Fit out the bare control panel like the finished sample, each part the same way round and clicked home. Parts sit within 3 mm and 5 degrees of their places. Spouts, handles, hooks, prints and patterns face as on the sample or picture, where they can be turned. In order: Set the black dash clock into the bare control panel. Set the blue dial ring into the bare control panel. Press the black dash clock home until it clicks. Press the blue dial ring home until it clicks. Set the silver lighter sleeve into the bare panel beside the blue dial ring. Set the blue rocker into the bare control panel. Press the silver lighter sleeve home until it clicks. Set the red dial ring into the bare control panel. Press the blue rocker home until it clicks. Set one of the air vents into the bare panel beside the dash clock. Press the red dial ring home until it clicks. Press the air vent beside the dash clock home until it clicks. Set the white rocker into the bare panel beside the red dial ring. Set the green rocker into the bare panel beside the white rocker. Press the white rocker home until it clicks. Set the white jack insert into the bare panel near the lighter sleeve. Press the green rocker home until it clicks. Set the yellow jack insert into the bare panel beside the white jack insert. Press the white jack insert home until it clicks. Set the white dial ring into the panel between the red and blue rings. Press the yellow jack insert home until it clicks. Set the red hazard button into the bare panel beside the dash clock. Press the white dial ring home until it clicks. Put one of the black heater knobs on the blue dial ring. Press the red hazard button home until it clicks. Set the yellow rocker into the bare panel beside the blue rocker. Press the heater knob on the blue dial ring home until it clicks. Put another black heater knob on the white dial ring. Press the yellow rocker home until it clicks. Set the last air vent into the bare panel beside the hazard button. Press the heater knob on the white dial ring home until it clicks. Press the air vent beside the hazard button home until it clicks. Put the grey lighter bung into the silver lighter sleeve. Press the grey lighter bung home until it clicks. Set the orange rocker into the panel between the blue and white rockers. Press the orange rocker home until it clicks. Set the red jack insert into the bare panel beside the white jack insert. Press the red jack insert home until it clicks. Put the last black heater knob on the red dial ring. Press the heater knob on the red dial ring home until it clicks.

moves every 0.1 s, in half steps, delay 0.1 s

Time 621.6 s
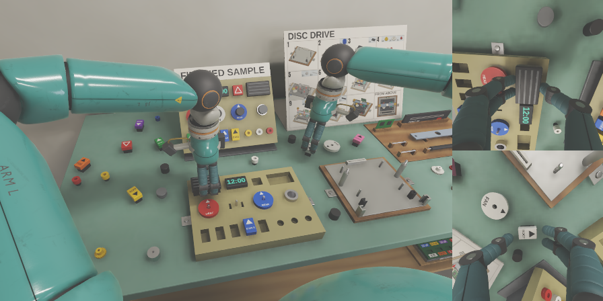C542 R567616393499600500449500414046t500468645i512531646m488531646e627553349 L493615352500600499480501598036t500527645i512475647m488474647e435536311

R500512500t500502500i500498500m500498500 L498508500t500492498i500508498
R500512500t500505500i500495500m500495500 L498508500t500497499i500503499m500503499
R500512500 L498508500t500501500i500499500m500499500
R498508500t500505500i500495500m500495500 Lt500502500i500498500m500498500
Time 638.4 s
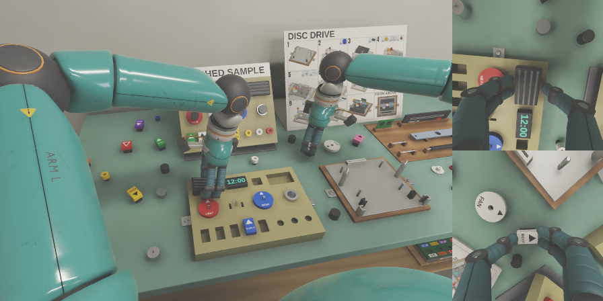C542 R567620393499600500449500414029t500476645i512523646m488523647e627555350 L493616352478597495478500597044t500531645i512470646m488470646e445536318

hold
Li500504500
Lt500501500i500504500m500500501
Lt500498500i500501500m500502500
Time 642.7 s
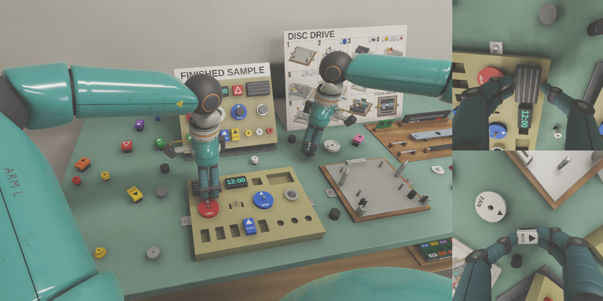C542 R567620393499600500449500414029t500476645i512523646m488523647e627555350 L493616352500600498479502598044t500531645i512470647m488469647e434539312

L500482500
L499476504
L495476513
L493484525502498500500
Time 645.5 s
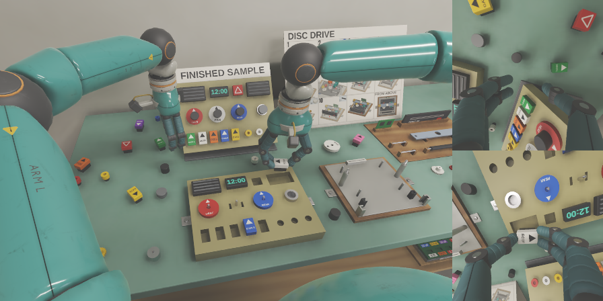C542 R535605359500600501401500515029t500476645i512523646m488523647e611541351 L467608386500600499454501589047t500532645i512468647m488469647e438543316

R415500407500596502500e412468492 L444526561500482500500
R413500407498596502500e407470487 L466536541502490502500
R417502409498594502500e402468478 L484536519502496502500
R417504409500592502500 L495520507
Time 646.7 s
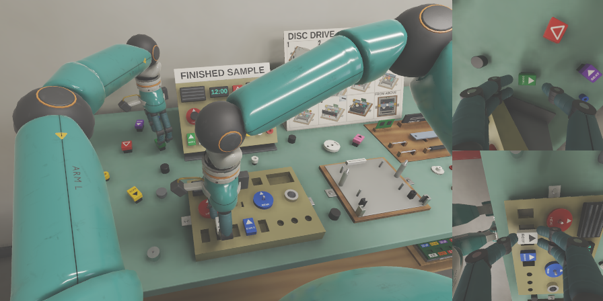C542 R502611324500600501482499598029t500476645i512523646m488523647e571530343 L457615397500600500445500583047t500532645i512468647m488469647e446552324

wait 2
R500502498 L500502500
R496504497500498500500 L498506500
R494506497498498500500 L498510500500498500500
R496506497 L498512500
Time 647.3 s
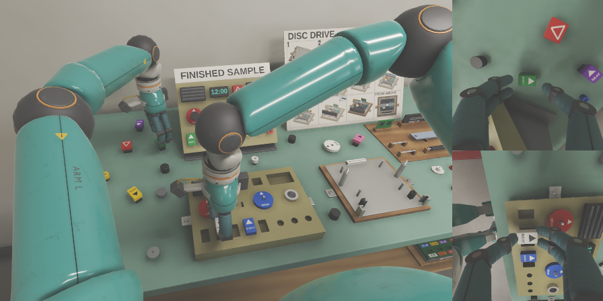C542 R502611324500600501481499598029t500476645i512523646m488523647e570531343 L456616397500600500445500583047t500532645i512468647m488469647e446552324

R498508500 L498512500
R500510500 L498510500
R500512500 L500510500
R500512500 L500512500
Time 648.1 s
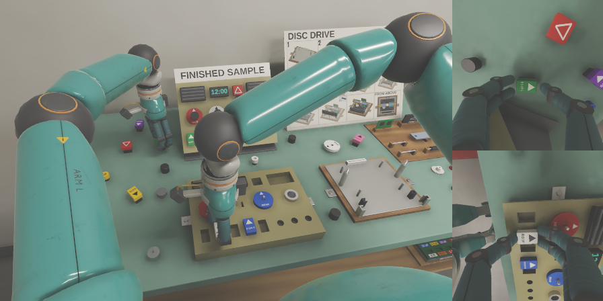C542 R502615324500600500481500598031t500475645i512523646m488523647e569533344 L456621397500600500444500583039t500528645i512472647m488472647e445554324

Rt500497500i500503500m500503500 Lt500496500i500505500m500505500
Lt500496500i500505500m500505500
Rt500499500m500502500 Lt500496500i500505500m500505500
R500498500t500499500 Lt500498500i500502500m500501500
R500490500i500501500e501488494 Lt500495499i500504499m500504499
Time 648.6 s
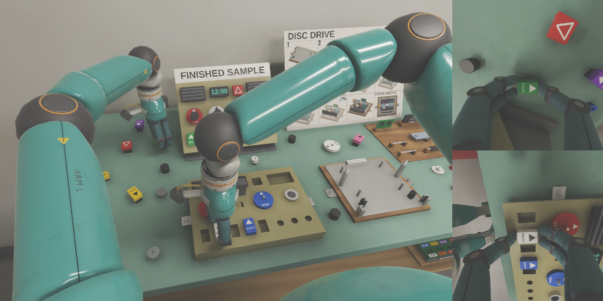C542 R502615324500600500481500598036t500473645i512526646m488526647e569533344 L456621397500600500444500583032t500525646i512477647m488477647e445555324

R500482498 Lt500491497i500507498m500506498
R502480490 Lt500490496i500507497m500507497
R503484482 Lt500489497i500509498m500508498
R505490470
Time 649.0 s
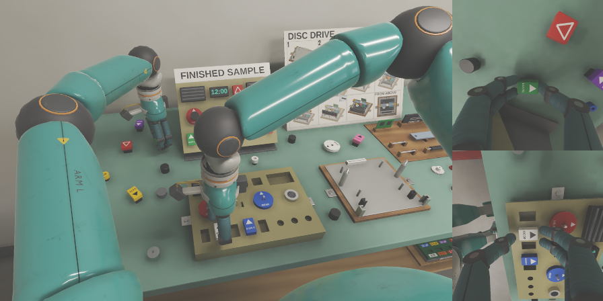C542 R502612323500600500481500598037t500472645i512527646m488527647e570531343 L456621397500600500444500583030t500524645i512477647m488478647e445555324

R507500465 Li500509498m500508498
R505514474
R502526490
R502532498
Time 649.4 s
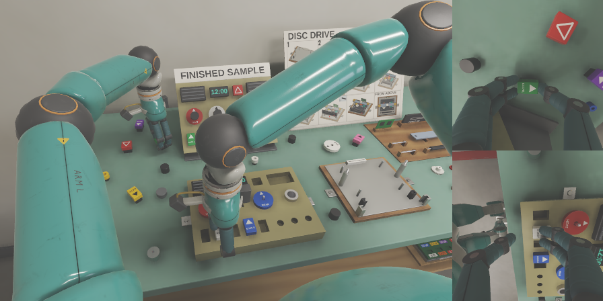C542 R503612317500600500481500598038t500472645i512527646m488527647e568529342 L456621397500600500444500583030t500524645i512477647m488478647e445555324

R502536498
R504534499i500503502m500503502 L500502500
R505532497
Ri500504503m500504503
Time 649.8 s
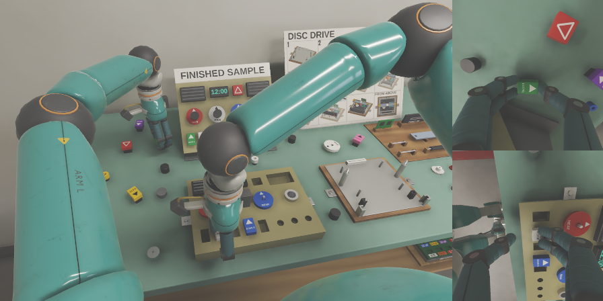C542 R503614317498600503481497598036t500472645i512525644m488525644e568530342 L456621397500600500444500583030t500524645i512477647m488478647e445555324

Rm500505504
Ri500505504
Ri500506504m500506504
R503526496494498497500i500506504m500506504
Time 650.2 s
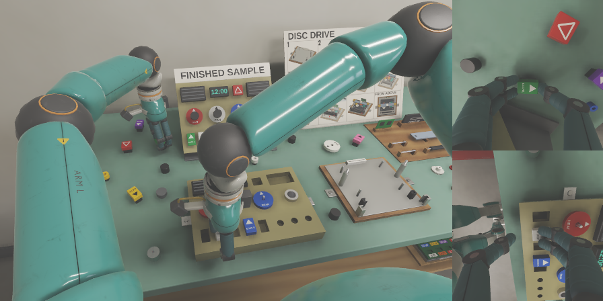C542 R503614317498600503481496598036t500472645i512525645m488525645e568529341 L456621397500600500444500583030t500524645i512477647m488478647e445555324

R500510498496500497500i500507504m500507504
R501490504498498500500i500507504m500507504e505492497 L500494502
R504474521498490500500 L500466498
R511464539496478499500t500505500i500495500m500495500 L506438487500502500500
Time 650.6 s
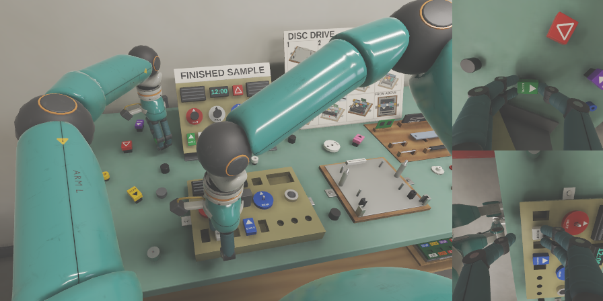C542 R503612318498600504480496598041t500472645i512531649m488531649e568528341 L456620397500600500444500583030t500524645i512477647m488478647e445555324

R524472568496460497500i500491498m500491498 L522426457500506500500e469444468
R533484596496444497500t500501500i500493498m500493498 L536436427498512500500e453436449
R537494607496438497500t500504499i500492498m500493498 L546462405498514500500
R539500609496438497500t500501500i500497499m500497499 L553488392498516500500
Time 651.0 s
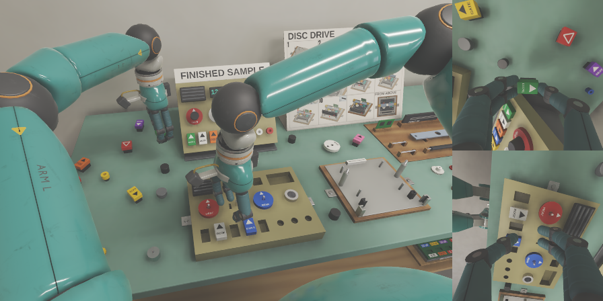C542 R509607334499600501450499586031t500475645i512524647m488524647e578531346 L462606386500600500449500586030t500524645i512477647m488478647e439544317

R539500609498436498500t500502500e551532522 L556500386498518500500
R539500609500434500500e546528517 L556502382498518500500
R540500611502432500500e540526514 L559502379498518500500
R539502611502434500500 L561502379498518500500
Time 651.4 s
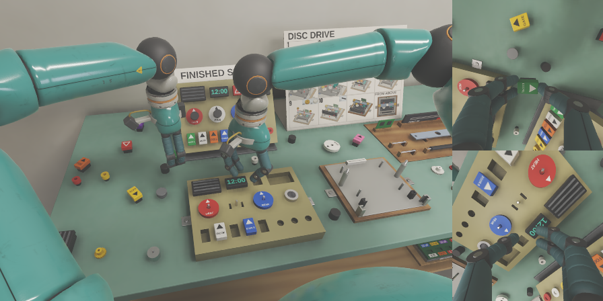C542 R517607357500600499416500554026t500478645i512521647m488521646e590538351 L474605361499600500460500592030t500524645i512477647m488478647e428537306

R536508604502438500500 L558502383498518500500
R534516594500442500500 L558502383498518498500e490484476
R524528568500458500500 L558506385498518498500e499480484
R512538535502478500500 L552514394496516499500
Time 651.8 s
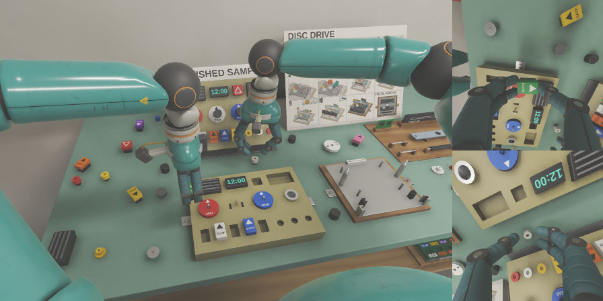C542 R525609379500600499401500514026t500478645i512521647m488521646e595545354 L486606336500600500473500596030t500524645i512477647m488478647e424534298

R504528513502490500500 L539526420496512499500
L525536452498508500500
L512526478
L503510492
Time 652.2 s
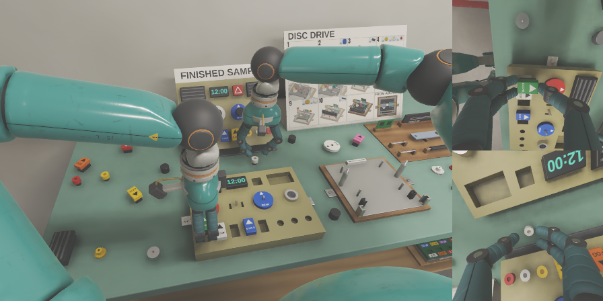C542 R526614381499600500400499507026t500478645i512521647m488521646e596549355 L494611321499600499481500598030t500524645i512477647m488478647e426532299

hold
R500500500
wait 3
R500502500 L500502500
R500508502 L500506500498502502500
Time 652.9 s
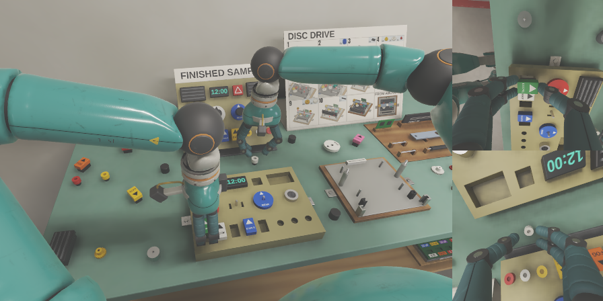C542 R526614381499600500400499507026t500478645i512521647m488521646e596549355 L494612321499600499481501598030t500524645i512477647m488478647e426533300

R500512502500500498500 L500508498497504504500
R500512502 L500508498
R500510500 L500508500
R500512500 L500510500
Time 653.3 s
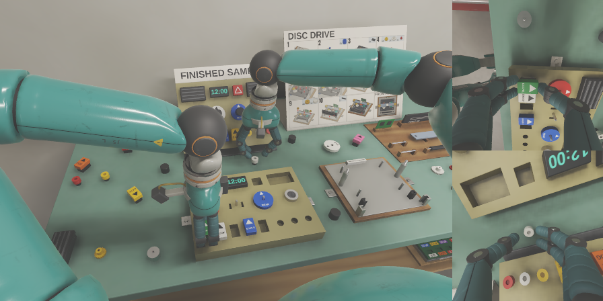C542 R526616382500600500400500507026t500478645i512521647m488521646e595550355 L494613321498600498482502598030t500524645i512477647m488478647e427533301

R500512500 L500510500
R500512500 L500510500
R500512500 L500510500
R500512500t500501500i500498500m500499500 L500508500t500491497i500508497m500507498
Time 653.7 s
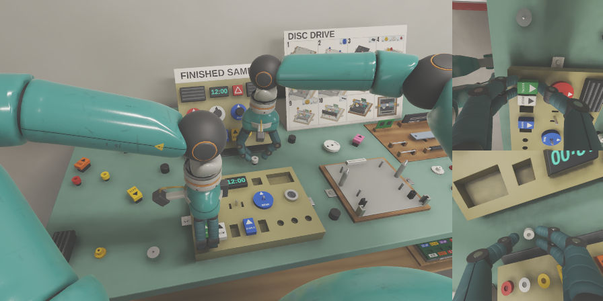C542 R526618382500600500400500507026t500478645i512521647m488521646e595551355 L494615321498600498482502598029t500524645i512477647m488478647e427534302

R500512500t500505500i500495500m500495500 L500506500t500496499i500504499m500503499
R500512500 L500506500t500501500i500499500m500499500
R500510500t500505500i500495500m500495500 Lt500502500i500498500m500498500
R500506500t500505500i500495500m500495500 Lt500503500i500497500m500497500
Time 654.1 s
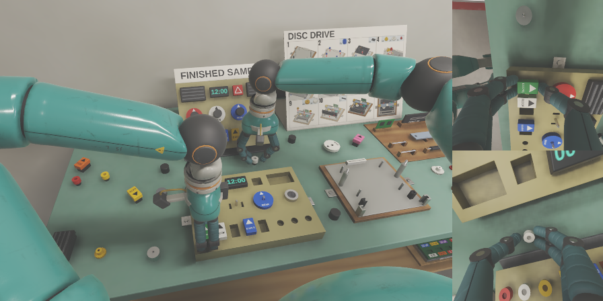C542 R526621382500600500400500507018t500482645i512517647m488517646e595553355 L494617321498600498482502598032t500525646i512476647m488476647e427535303

Rt500504500i500495500m500495500 Lt500503500i500497500m500497500
Rt500504500i500495500m500495500 Lt500503500
Rt500499500i500495500m500499500
Rt500502499i500499499m500498499 L500496500t500501500m500499500
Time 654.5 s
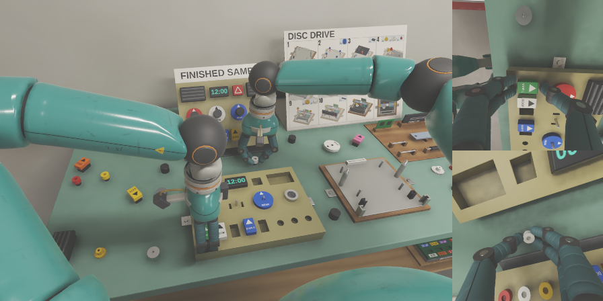C542 R526621382500600500400500507011t500485646i512512647m488513647e595553355 L494617321498600498482502598038t500528646i512473647m488474647e427535303

Rt500506497i500497498m500496498 L500486500
Rt500508497i500497498m500495498 L500480498t500499500i500499500
L502480488
Ri500496498 L504486476502500498500e499482486
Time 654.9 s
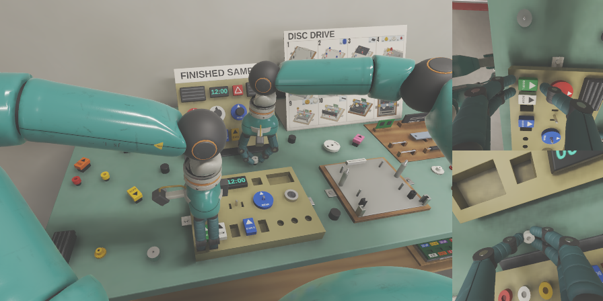C542 R526621382500600500400500507009t500486645i512512646m488513646e595553355 L494614320498600498482502598039t500529646i512473647m488473647e427534302

Ri500495498 L506494467505500497500e497486485
Rm500495498 L507502465
Rt500506498 L504514478500500498500
L503524492e507496505
